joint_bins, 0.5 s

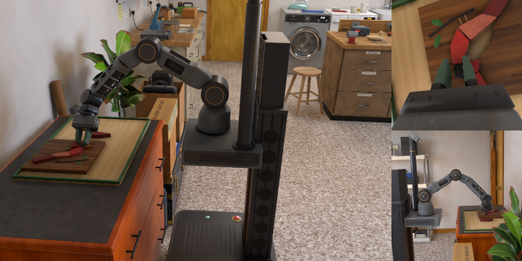R joints 1 52 85 57 57 55, 596 124 62, 6 70 -71, 100 -8 0, 24. Torso joints 444. Base. Camera 47 1514 755, 5 -91 -41, -100 -7 1

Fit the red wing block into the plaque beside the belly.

129 115 130 109 128 114 126 128 128 128 128
